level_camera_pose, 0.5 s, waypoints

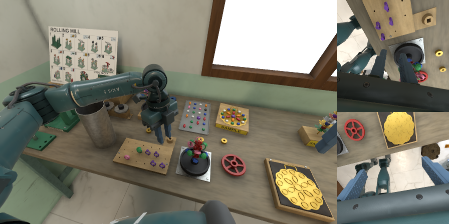R 382 260 169, 0 100 0, 96 0 -27, 110. L -14 394 322, 11 98 -14, 71 2 70, 26. Base. Head 16 41. Camera 546, 0 66 75, 100 0 0
R596565292500600500596500473110 L496599330511598486571502570026 B500500500 E500500

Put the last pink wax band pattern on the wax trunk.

L471606330502597476598502517026
